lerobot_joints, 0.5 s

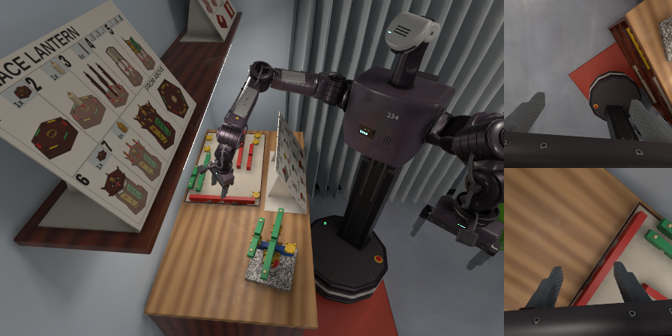R joints 110 47 -128 80 -69 4 -48, 567 -400 977, 15 -18 -97, -19 -97 15, 66. L joints 157 37 -148 94 -83 47 123, 458 305 1234, 0 1 -100, 0 -100 -1, 110. Torso joints 770. Base. Camera 981 235 1806, -50 -52 -69, -70 71 -3
{"right_j1.pos": 110.5, "right_j2.pos": 46.6, "right_j3.pos": -128.0, "right_j4.pos": 80.3, "right_j5.pos": -68.5, "right_j6.pos": 3.7, "right_j7.pos": -47.5, "right_grip.pos": 60, "left_j1.pos": 157.5, "left_j2.pos": 37.2, "left_j3.pos": -147.6, "left_j4.pos": 94.4, "left_j5.pos": -83.1, "left_j6.pos": 47.4, "left_j7.pos": 123.4, "left_grip.pos": 100, "t1.pos": 769.8, "forward.pos": 0.0, "left.pos": 0.0, "turn_left.pos": 0.0}

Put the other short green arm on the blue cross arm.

{"right_j1.pos": 104.1, "right_j2.pos": 63.0, "right_j3.pos": -122.9, "right_j4.pos": 79.9, "right_j5.pos": -63.8, "right_j6.pos": -8.9, "right_j7.pos": -46.5, "right_grip.pos": 63, "left_j1.pos": 157.4, "left_j2.pos": 37.1, "left_j3.pos": -147.7, "left_j4.pos": 94.2, "left_j5.pos": -83.2, "left_j6.pos": 47.5, "left_j7.pos": 123.2, "left_grip.pos": 100, "t1.pos": 769.3, "forward.pos": 0.0, "left.pos": -0.1, "turn_left.pos": 0.0}
